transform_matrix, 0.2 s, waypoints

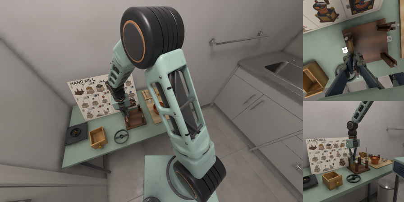R 374 313 84, 0 0 -100, 33 -94 0, 5. Base. Camera -3 135 690, 64 0 -77, 0 -100 0
matrix: 0.944 0.330 0.005 0.374 0.330 -0.944 -0.001 0.313 0.004 0.002 -1.000 0.084; gripper: 0.005
base: 0.000 0.000 0.000

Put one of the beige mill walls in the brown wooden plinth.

matrix: 0.944 0.331 0.006 0.374 0.331 -0.944 0.000 0.313 0.006 0.002 -1.000 0.083; gripper: 0.000
